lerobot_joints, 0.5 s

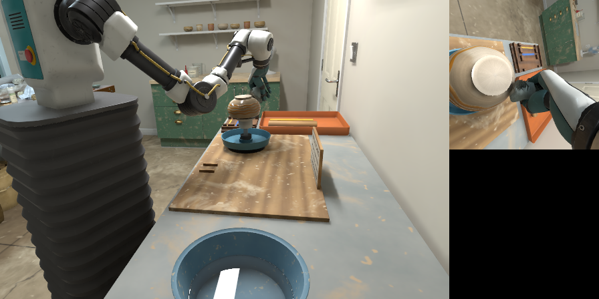R joints 37 20 91 35 -101 -62, 561 -334 191, 19 -32 -93, 47 86 -20, 0, tips 15 47 121, 23 59 125, 4 56 125, -13 51 122, -28 54 109. Torso joints 449. Base. Camera -405 -890 412, 73 58 -36, 60 -80 -5
{"j1.pos": 36.6, "j2.pos": 20.2, "j3.pos": 91.3, "j4.pos": 35.2, "j5.pos": -100.6, "j6.pos": -62.3, "grip.pos": 0, "thumb_x.pos": 15.0, "thumb_y.pos": 46.7, "thumb_z.pos": 121.0, "index_x.pos": 22.7, "index_y.pos": 58.8, "index_z.pos": 125.4, "middle_x.pos": 4.1, "middle_y.pos": 55.9, "middle_z.pos": 125.1, "ring_x.pos": -12.7, "ring_y.pos": 51.5, "ring_z.pos": 121.9, "little_x.pos": -27.9, "little_y.pos": 53.7, "little_z.pos": 109.3, "t1.pos": 448.8, "forward.pos": 0.0, "left.pos": 0.0, "turn_left.pos": 0.0}

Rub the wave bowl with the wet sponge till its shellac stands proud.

{"j1.pos": 31.9, "j2.pos": 25.8, "j3.pos": 95.9, "j4.pos": 36.1, "j5.pos": -97.5, "j6.pos": -51.9, "grip.pos": 0, "thumb_x.pos": 18.2, "thumb_y.pos": 66.7, "thumb_z.pos": 110.8, "index_x.pos": 20.2, "index_y.pos": 41.3, "index_z.pos": 118.4, "middle_x.pos": 4.4, "middle_y.pos": 48.0, "middle_z.pos": 121.2, "ring_x.pos": -12.7, "ring_y.pos": 51.5, "ring_z.pos": 122.0, "little_x.pos": -27.9, "little_y.pos": 53.7, "little_z.pos": 109.3, "t1.pos": 448.8, "forward.pos": 0.2, "left.pos": 0.3, "turn_left.pos": 0.0}
